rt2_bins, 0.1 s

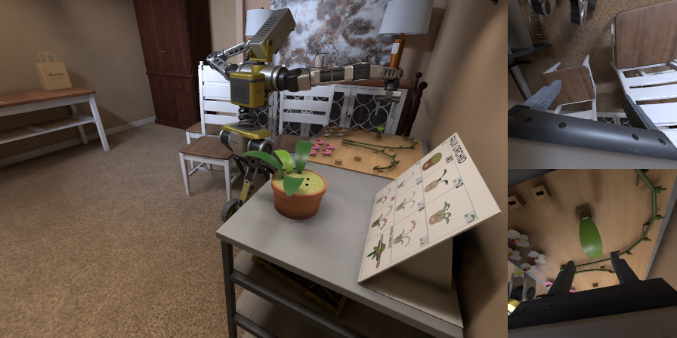R 379 -588 913, -32 -6 -95, 19 -98 0, 64. L 302 279 1046, 14 0 -99, 0 100 0, 110. Base. Camera -1031 -914 1244, 66 59 -46, 67 -74 0

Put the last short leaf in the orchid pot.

0 128 128 124 128 128 130 106 128 128 128 128 128 128 0 128 128 128
